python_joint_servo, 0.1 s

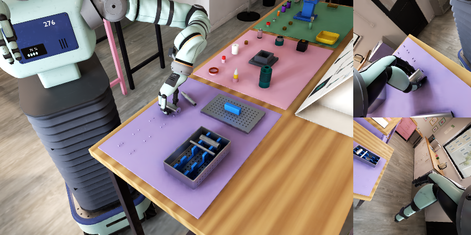R joints 136 56 -78 113 -117 108 -128, 403 -37 321, 0 0 -100, 100 0 0, 81, tips 13 -10 103, 18 89 104, 3 89 105. L joints 17 71 -6 121 116 -83 -7, 398 283 14, -1 0 -100, -41 91 1, 20, tips 13 -23 104, 18 -54 105, 3 -55 104. Torso joints 230. Base. Camera 1023 58 571, -69 27 -67, 43 90 -8
right.servo_j([2.382, 0.984, -1.366, 1.976, -2.036, 1.890, -2.227])
right.gripper.move(0.081)
right.move_thumb(0.013, -0.010, 0.103)
right.move_index(0.018, 0.089, 0.104)
right.move_middle(0.003, 0.089, 0.105)
left.servo_j([0.293, 1.231, -0.106, 2.104, 2.030, -1.442, -0.124])
left.gripper.move(0.020)
left.move_thumb(0.013, -0.023, 0.104)
left.move_index(0.018, -0.054, 0.105)
left.move_middle(0.003, -0.055, 0.104)
torso.move(0.230)
base.move(0.000, 0.000, 0.000)

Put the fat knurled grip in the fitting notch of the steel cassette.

right.servo_j([2.382, 0.985, -1.366, 1.977, -2.036, 1.890, -2.227])
left.servo_j([0.294, 1.232, -0.105, 2.105, 2.031, -1.442, -0.122])
left.gripper.move(0.005)
left.move_thumb(0.014, -0.037, 0.100)
left.move_index(0.017, -0.043, 0.102)
left.move_middle(0.003, -0.051, 0.103)
